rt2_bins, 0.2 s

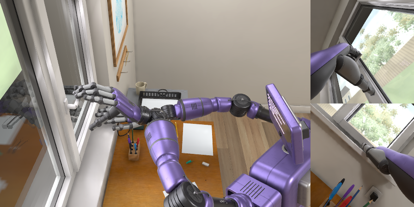R 969 497 960, 45 52 -73, 35 64 68, 50, tips 97 182 130, 46 246 176, 7 269 179, -31 254 171, -69 211 155. L 798 764 1405, 45 88 -18, -23 -8 -97, 168, tips 26 19 216, 36 -194 214, 7 -184 219, -22 -184 213, -49 -181 180. Camera -185 1229 2295, 58 -52 -63, -67 -75 1

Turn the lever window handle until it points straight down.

0 128 128 128 128 128 128 178 128 128 128 128 128 128 129 129 126 128 128 128 128 128 128 122 136 119 140 148 130 0 128 128 128 128 131 129 128 128 128 128 128 128 128 128 128
